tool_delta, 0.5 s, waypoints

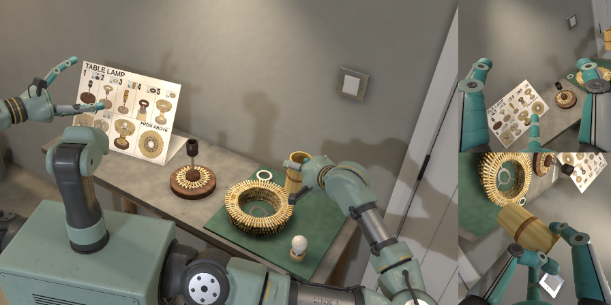R 212 736 886, -24 53 81, -12 -85 52, 55, tips 0 28 103, 34 17 151, -36 17 152. L -349 571 971, 75 7 65, 66 0 -75, 142, tips 0 82 147, 71 -41 147, -71 -41 147. Base. Camera 1034, 2 61 79, 100 -3 0

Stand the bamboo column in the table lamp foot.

R614581633502506496485t500500500i487498498m512499498 L500499500 B500500500
